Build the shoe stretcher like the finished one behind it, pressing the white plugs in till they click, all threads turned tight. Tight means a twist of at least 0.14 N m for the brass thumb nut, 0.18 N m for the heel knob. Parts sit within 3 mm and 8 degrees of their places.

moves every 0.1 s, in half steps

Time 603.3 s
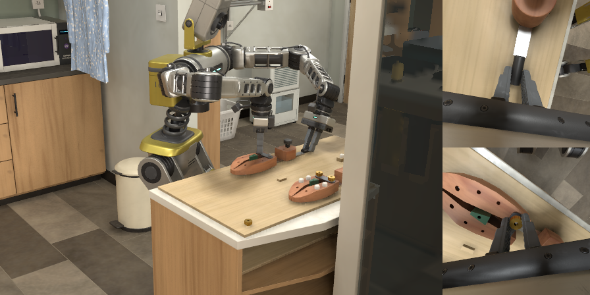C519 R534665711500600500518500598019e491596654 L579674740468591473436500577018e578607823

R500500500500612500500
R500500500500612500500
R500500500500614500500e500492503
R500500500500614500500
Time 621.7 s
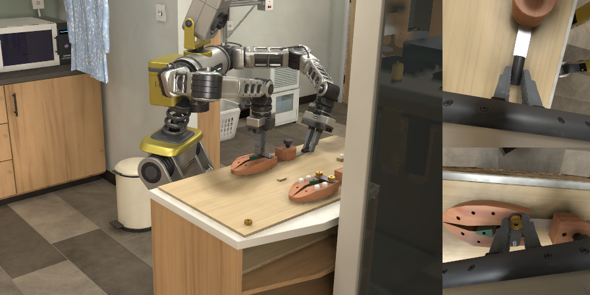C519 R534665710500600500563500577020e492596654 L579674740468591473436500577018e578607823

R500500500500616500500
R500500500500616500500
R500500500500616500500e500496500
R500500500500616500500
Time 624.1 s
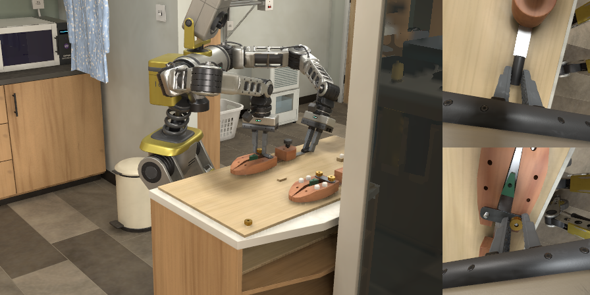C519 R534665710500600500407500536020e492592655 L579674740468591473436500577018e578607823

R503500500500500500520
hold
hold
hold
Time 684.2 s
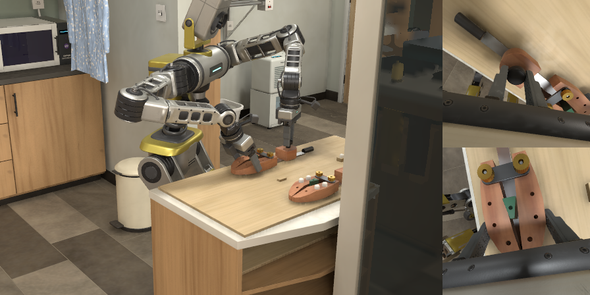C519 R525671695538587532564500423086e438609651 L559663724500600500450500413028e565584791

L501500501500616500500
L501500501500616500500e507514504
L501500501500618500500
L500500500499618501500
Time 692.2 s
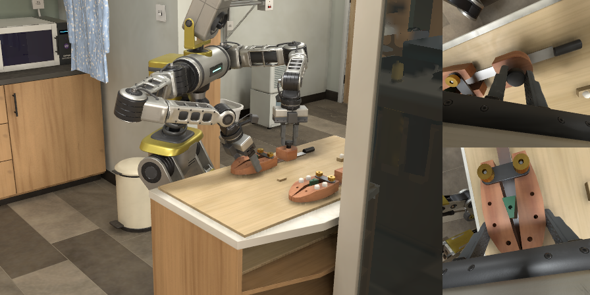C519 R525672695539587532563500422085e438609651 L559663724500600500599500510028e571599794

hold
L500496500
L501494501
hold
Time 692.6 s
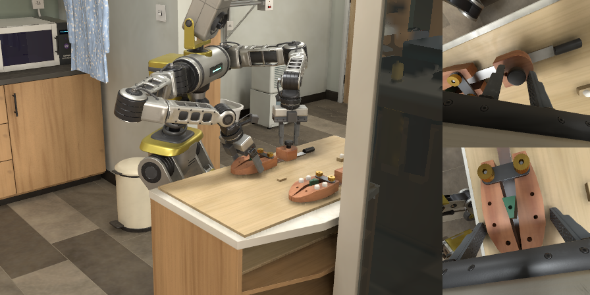C519 R525671695539587532563500423106e438609651 L559662724500600500600500509038e570598794

hold
L500500500
hold
R500496500 L500494500
R496468496497500503500 L506462506500494500500
R490440485493500507500 L517434514500484500500
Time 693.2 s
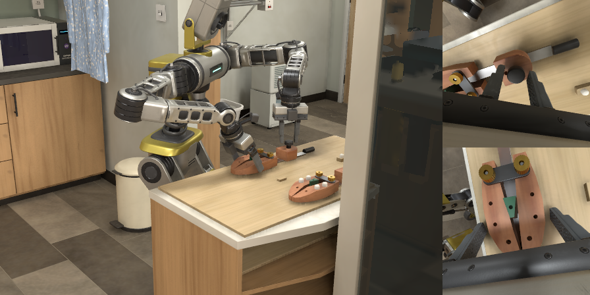C519 R525669695538587531564500423106e438609651 L560659724500600501599500511038e570597795

R477434458482500521500 L550442538500456500500
R463444430472500534500 L581470563500428500500
R457458418469500540500 L600490578500414500500
R456470420469500540500 L601496580500412500500
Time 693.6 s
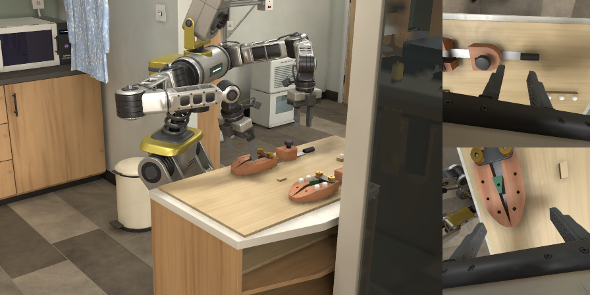C519 R518657682519597515563500423106e439607651 L575650736500600500584500554038e574592808

R463478432473500533500 L601500577500410500500
R473484451479500524500 L602502578500410500500e508496564
R486492475489500514500 L601500580500410500500e503494557
R496498490 L600500578500410500500
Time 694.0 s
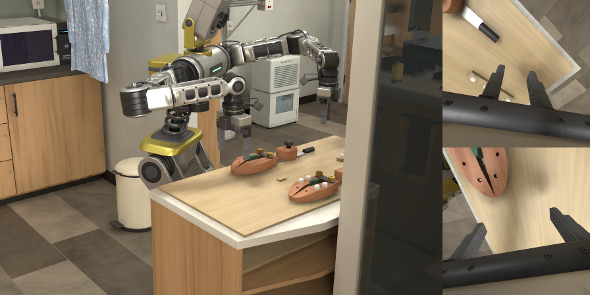C519 R511653672501600501563500423106e443606650 L597650753500600500531500595038e576592822

R500500497499500501500 L597502576501414499500
L588506570501422499500
L564518552500442500500
L541528532500464500500
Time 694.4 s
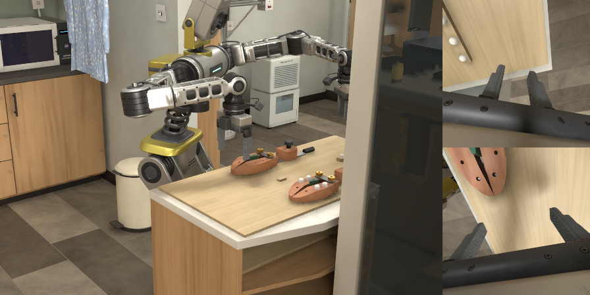C519 R511653671500600500563500423106e443606650 L615652768499600500476500597038e576594829

L520522514501484499500
hold
L499500499500500500500
L499500499
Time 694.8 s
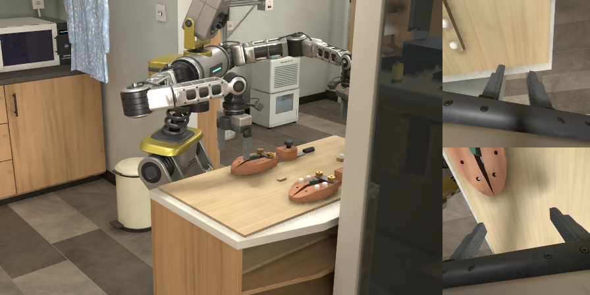C519 R511653671500600500563500423106e443606650 L617655770500600500468500595038e577595829

B500500499
B500500491
B500500475
L500500497 B500500458
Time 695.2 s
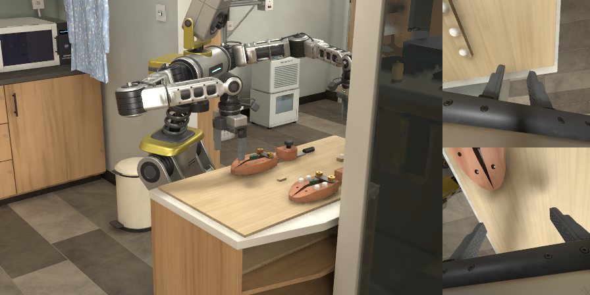C519 R506653670500600500560500420106e439606651 L617655763500600500473500596038e578595825

R499502499 L499500496 B500500445
R497500500 B500500437
R497500500 L499500499 B500500434
B500500436
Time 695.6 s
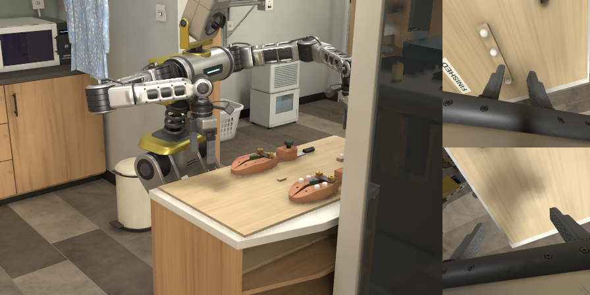C519 R485653665500600500543500410106e416606659 L611655735500600500492500600038e585595805

B500500444
B500500457
L501500501 B500500473
R503500500 B500500489
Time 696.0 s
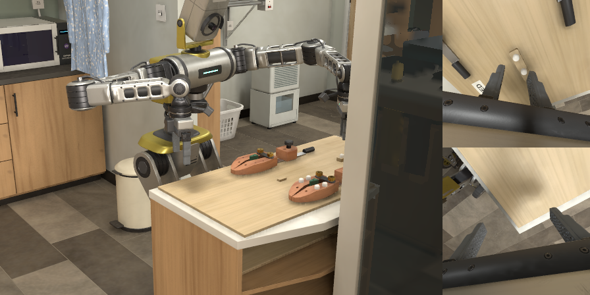C519 R472653664500600500533500406106e400606667 L605655720500600500503500600038e587595789

L503500503
hold
hold
R500500500
hold
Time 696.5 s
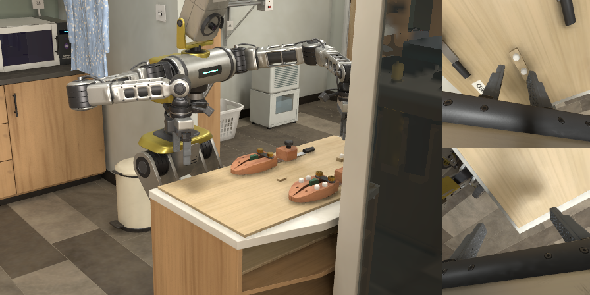C519 R472653664500600500533500406106e401606667 L606655720500600500503500600038e588595789

hold
L497528500
L496556499
L496566499
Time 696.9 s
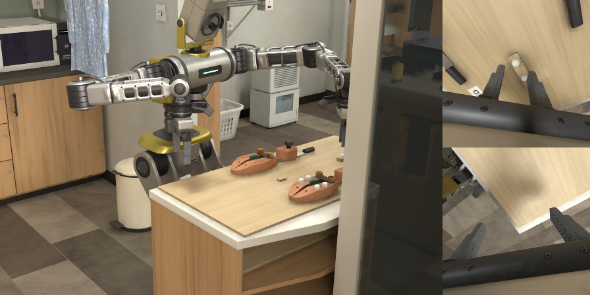C519 R472653664500600500533500406106e401606667 L605663720500600500503500600038e588598789

L496556499499500499500
L497546500
L500538500
L500522500
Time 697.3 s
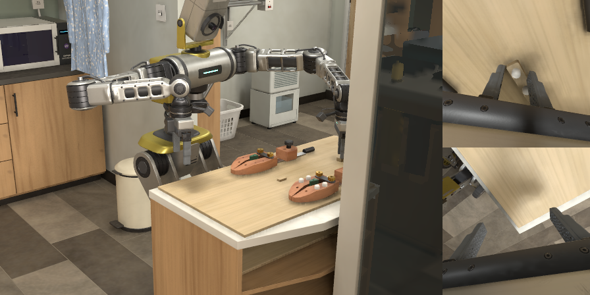C519 R472653664500600500533500406106e401606667 L605671719500600500503500600038e588603789

hold
L500500500
hold
L500500500500500500462
hold
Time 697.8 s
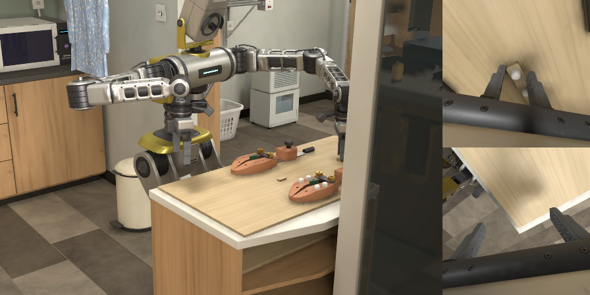C519 R472653664500600500533500406106e401606667 L604672719500600500503500600021e588604788

hold
hold
L500494500
L500462500
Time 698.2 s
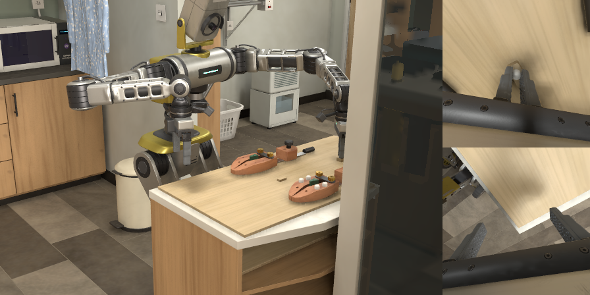C519 R472653664500600500533500406106e401606667 L604671720500600500503500600014e588603789

L493430499500502500500
L459422493500512500500
L424434486500524500500
L397462482501532501500
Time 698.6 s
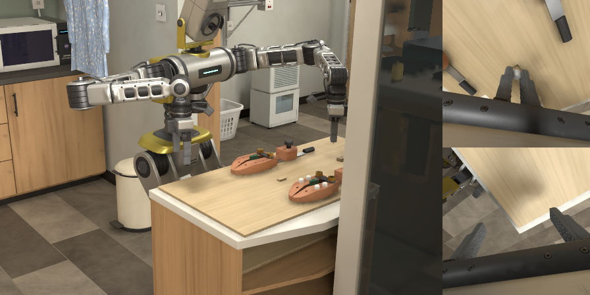C519 R472653664500600500533500406106e401606667 L596657718501600499512500599014e588596790

L381486481501536501500e490480482
L375500481501540501500e487486470
L377500480500540500500e484488465
L377502480499538501500
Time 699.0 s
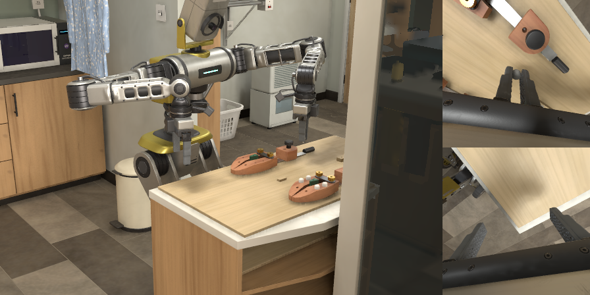C519 R472653664500600500533500406106e401606667 L567655713501600500543500590014e585593784

L377502480500538500500
L377500480501540501500
L377500480501540501500
L384506481499536501500
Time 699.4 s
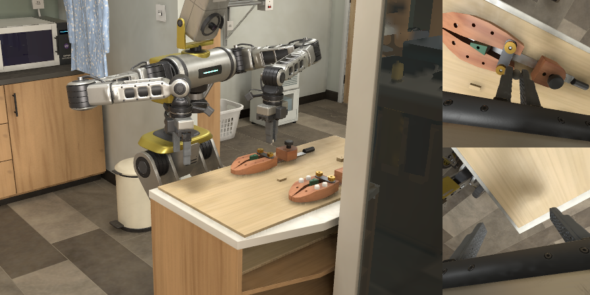C519 R472653664500600500533500406106e401606667 L543656709500600500565499576014e578592771

L395514484499532501500
L425528488500524500500
L456536493500514500500
L483526497
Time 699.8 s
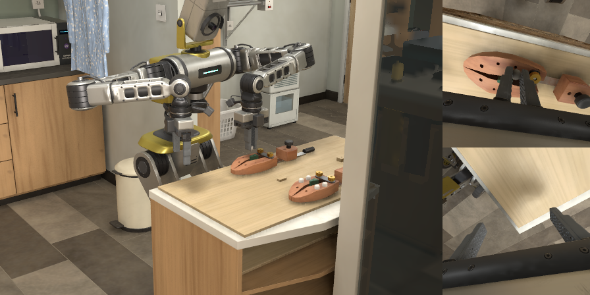C519 R472653664500600500533500406106e401606667 L526662707500600500578500563014e572595762

hold
hold
hold
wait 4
L501506499
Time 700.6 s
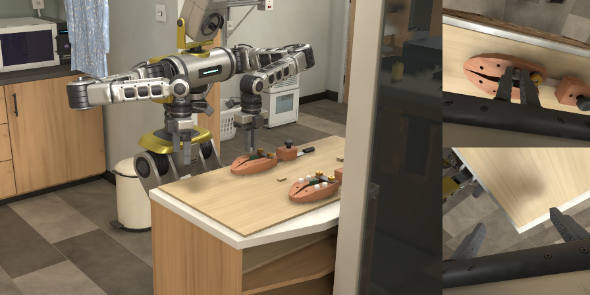C519 R472653664500600500533500406106e401606667 L526662707500600500578500563014e571595761

L503512497
L501514499e499500499
L500510500
L500508500
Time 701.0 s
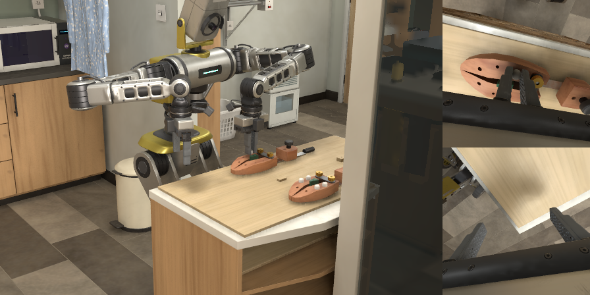C519 R472653664500600500533500406106e401606667 L526665706500600500578500563014e571596761

L500508500
L500508500
L500508500
hold
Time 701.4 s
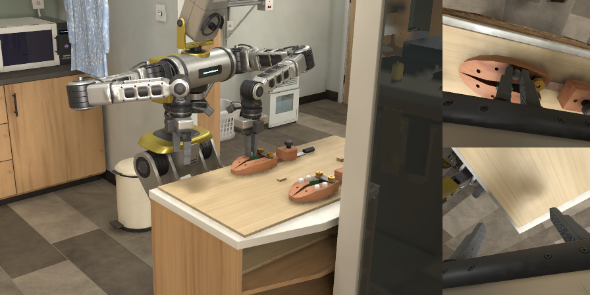C519 R472653664500600500533500406106e401606667 L526666706500600500578500563014e571596761

hold
hold
L500500500500502500510
hold
hold
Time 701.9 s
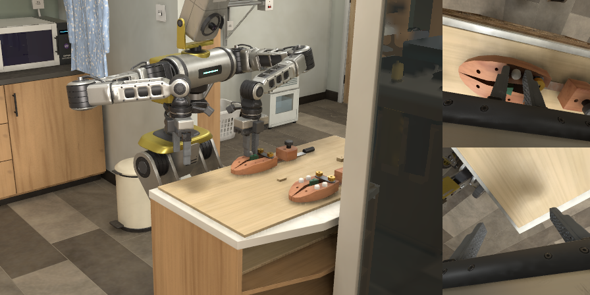C519 R472653664500600500533500406106e401606667 L526666706500600500578500562024e571597761

hold
L501482501500498500500
L504446501
L530434507500494500500
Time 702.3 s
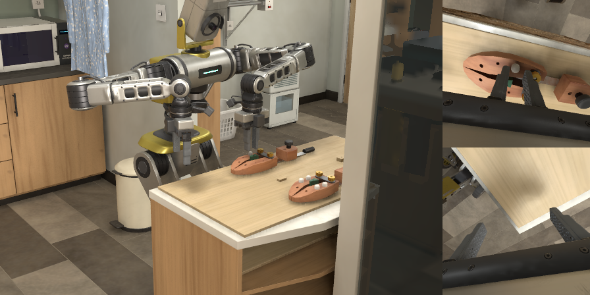C519 R472653664500600500533500406106e401606667 L527659707500600500577500563024e572594762

L572452515500484500500
L606476523500476500500
L618490526500474500500
L619498527500472500500
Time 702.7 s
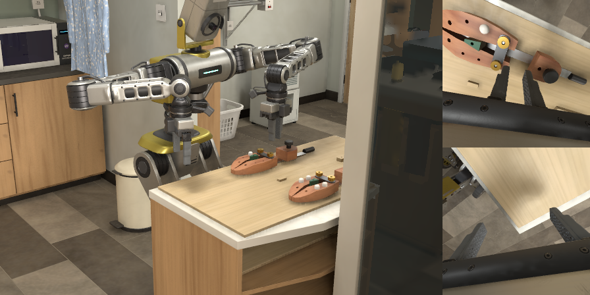C519 R472653664500600500533500406106e401606667 L550654712500600500565500576024e580591774

L620502526500472500500
L620502526500472500500e526502556
L620500526500474500500
L620498526501474499500
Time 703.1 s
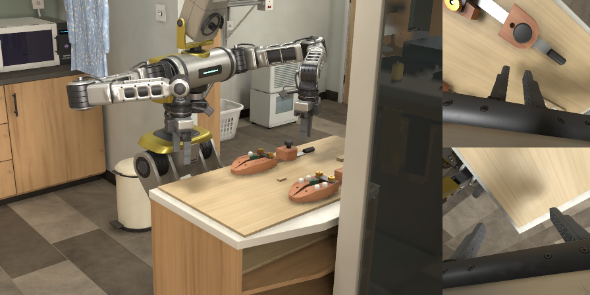C519 R472653664500600500533500406106e401606667 L576654717500600500548501588024e586593787

L620500526501472499500
L619502525500472500500
L619502527500472500500
L610510525501474499500
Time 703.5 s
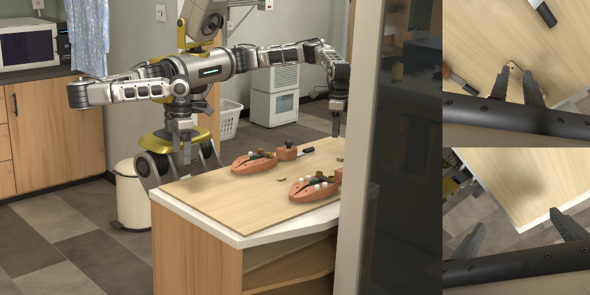C519 R472653664500600500533500406106e401606667 L602654723499600500529500596024e589595794

L595528521500478497500
L565546514499486499500
L531554508
L507544501
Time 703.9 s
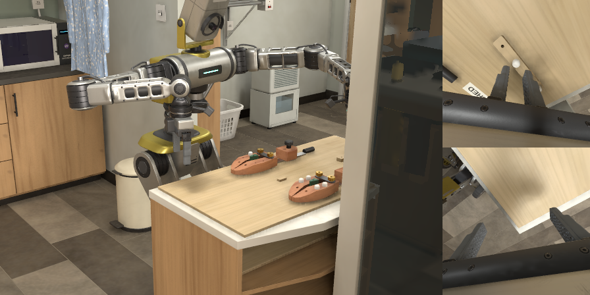C519 R472653664500600500533500406106e401606667 L613664726499600500521500598024e590601794

hold
L499504499
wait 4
L499500499
hold
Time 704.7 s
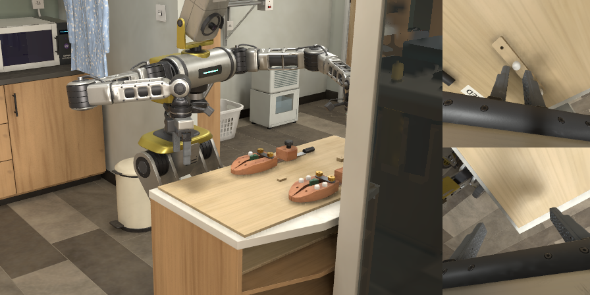C519 R472653664500600500533500406106e401606667 L613666726500600499521501598024e590602794

hold
hold
L497514500500498500506
L496528501
L497532500
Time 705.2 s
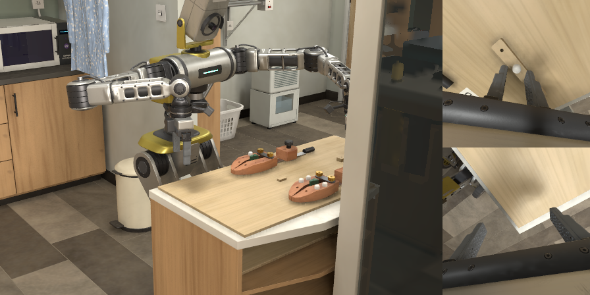C519 R472653664500600500533500406106e401606667 L612669726500600499520501598030e590603794

L500528500
L500516500
hold
L500500500
hold
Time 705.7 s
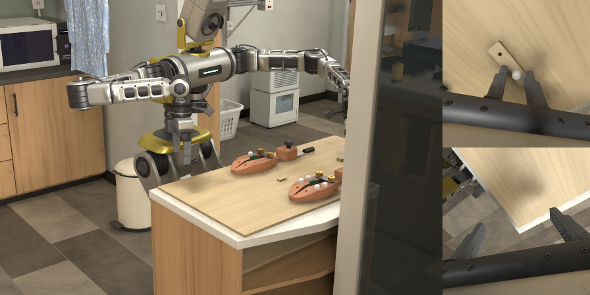C519 R472653664500600500533500406106e401606667 L612672726500600499520501598030e590605793

L500500500500500500470
hold
hold
hold
L500494500
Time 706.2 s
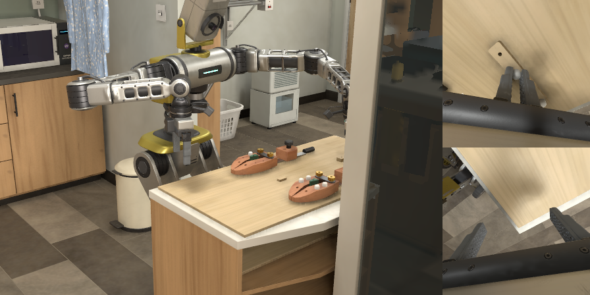C519 R472653664500600500533500406106e401606667 L612672726500600499520501598013e590605793

L499462501e500472497
L491428497500502500500e497456503
L457420489500510500500e497460503
L422436479501518501500
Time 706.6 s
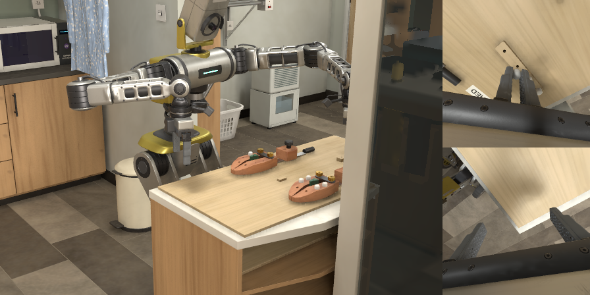C519 R472653664500600500533500406106e401606667 L611662725500600499521501598013e589598794

L395462472503522500500
L382486468500524500500
L377500468500526500500
L377502468501528501500
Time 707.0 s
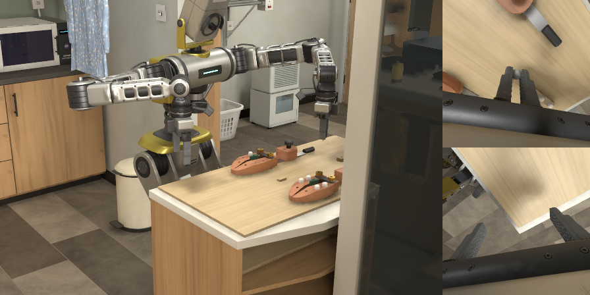C519 R472653664500600500533500406106e401606667 L584655718501600500540500592013e588594790

L377500466501528501500
L377500466499526501500e476488445
L375500467499526501500
L377500468499526501500
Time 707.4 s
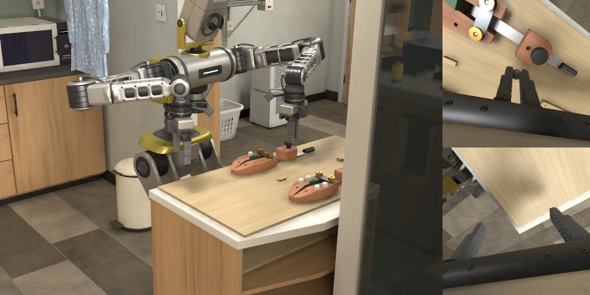C519 R472653664500600500533500406106e401606667 L561655712501600500555500583013e582592778

L377502468500526500500
L378502467500526500500
L384506470501526501500
L395512472500522503500
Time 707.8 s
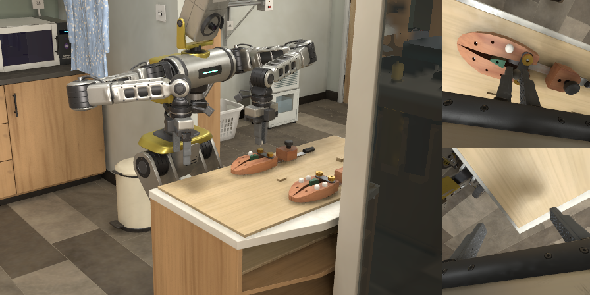C519 R472653664500600500533500406106e401606667 L531656704501600501573499569013e572592763

L425526479499516501500
L456536488497510500500
L483526494
hold
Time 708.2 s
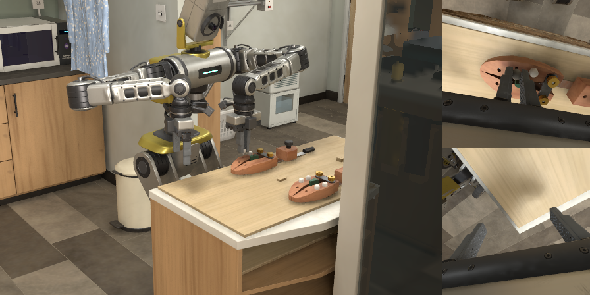C519 R472653664500600500533500406106e401606667 L520662701500600500578500563013e566596756

L500502500
hold
hold
hold
L501506501
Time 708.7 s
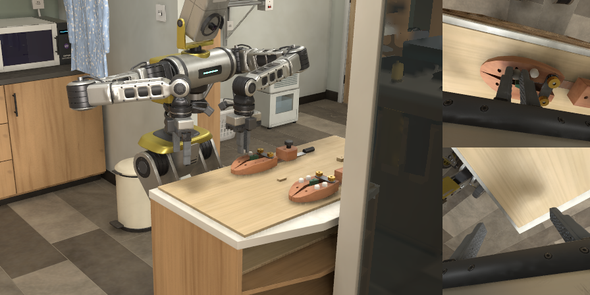C519 R472653664500600500533500406106e401606667 L520662701500600499578500563013e566596756

L501512499
L501512499
L500510500
L499510501
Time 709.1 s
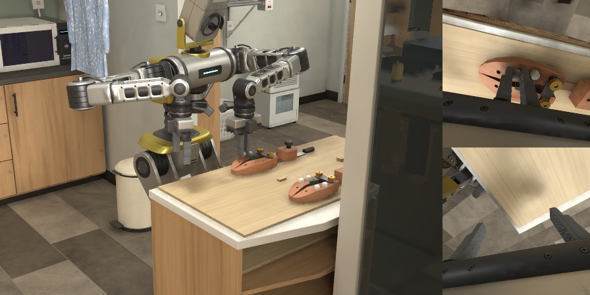C519 R472653664500600500533500406106e401606667 L520664701500600499578500563013e566597756

L500508500
L500506500
L500506500
L500506500
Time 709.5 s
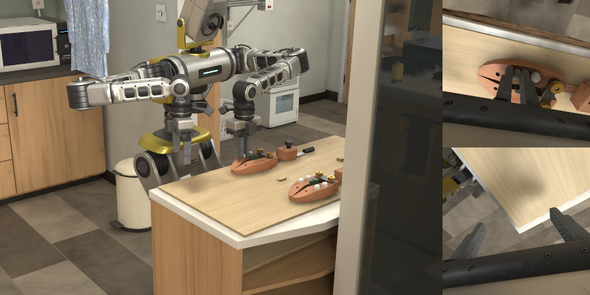C519 R472653664500600500533500406106e401606667 L520666701500600499578500563013e566598756

Le497496497
hold
hold
L500502500500500500510
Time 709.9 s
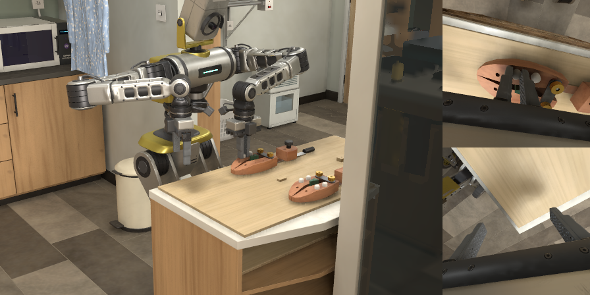C519 R472653664500600500533500406106e401606667 L520666701500600499578500563013e566597755

L500502500500500500509
L500500500
hold
L500492500
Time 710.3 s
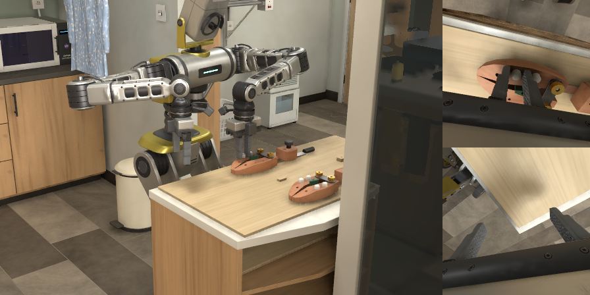C519 R472653664500600500533500406106e401606667 L520666701500600500578500563022e566597755

L504462501
L516434504500498500500
L552440515501488501500
L592466529501478501500
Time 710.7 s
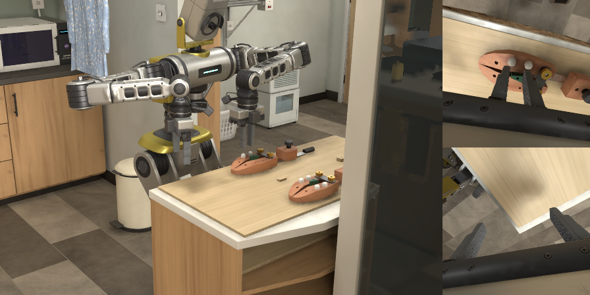C519 R472653664500600500533500406106e401606667 L525656703500600500576500565022e569592759

L615486535500474500500
L620496537501472499500
L620500537501472499500
L619500536500474500500e539498572
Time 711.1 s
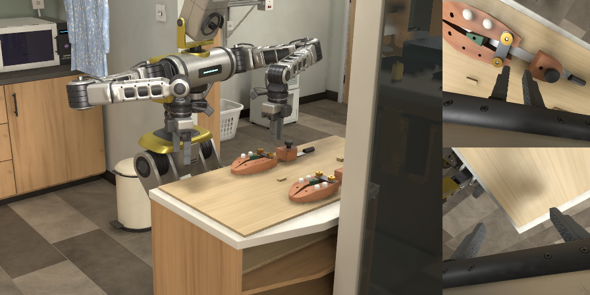C519 R472653664500600500533500406106e401606667 L550654710500600500561500579022e581592775

L619500536500474500500
L619500536500472500500
L620502537501472499500
L620502537501472499500
